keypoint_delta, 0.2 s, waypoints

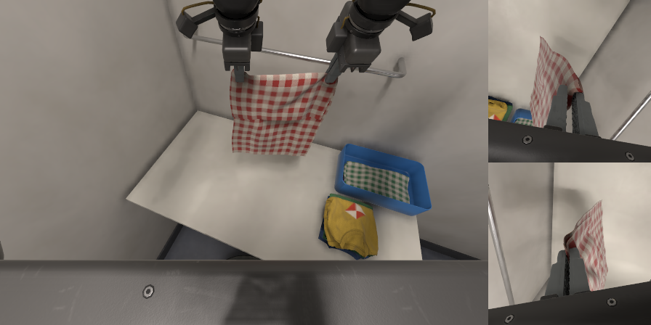R 202 234 403, 1 94 35, -2 35 -94, 3. L -10 233 409, 1 94 35, 2 -35 94, 8. Base. Head 0 56. Camera 758, 0 83 56, 100 0 0

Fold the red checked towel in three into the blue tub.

R512502497498500502499502493 L511503491498502495499498504 B500500500
